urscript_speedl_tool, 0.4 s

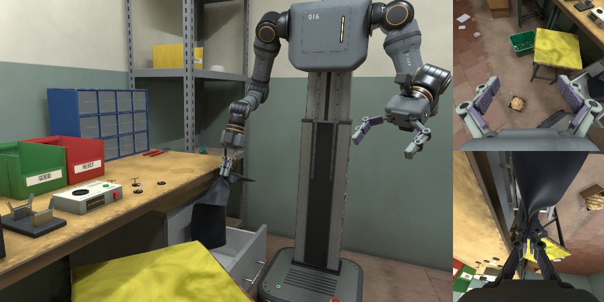R -3 289 1089, -23 95 -23, 90 11 -43, 2. L 331 119 656, -66 64 -39, -59 -10 80, 106. Camera 1058, 0 19 98, 100 -1 0

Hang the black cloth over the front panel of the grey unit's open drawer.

speedl(in_tool([0.054, 0.107, 0.157, -0.18, -0.05, 0.05]), a=5) # right
rq_move(244) # right
speedl(in_tool([0.000, 0.000, 0.000, 0.00, 0.00, 0.00]), a=5) # left
rq_move(0) # left
